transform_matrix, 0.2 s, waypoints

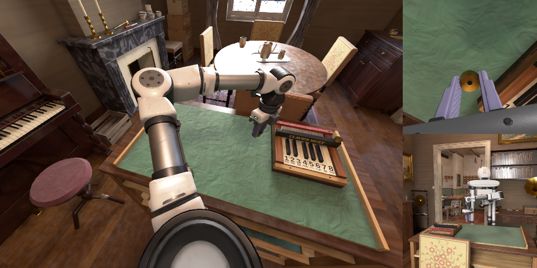R 657 -240 132, -1 1 -100, 54 -84 -1, 26. Base. Head -1 47. Camera 249 -1 572, 68 -1 -74, -2 -100 0
matrix: 0.839 0.543 -0.013 0.657 0.543 -0.839 0.008 -0.240 -0.007 -0.014 -1.000 0.132; gripper: 0.026
base: 0.000 0.000 0.000
head: -0.018 0.829

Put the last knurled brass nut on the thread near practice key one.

matrix: 0.637 0.771 -0.006 0.674 0.771 -0.637 0.005 -0.286 0.000 -0.008 -1.000 0.133; gripper: 0.000
head: -0.015 0.827
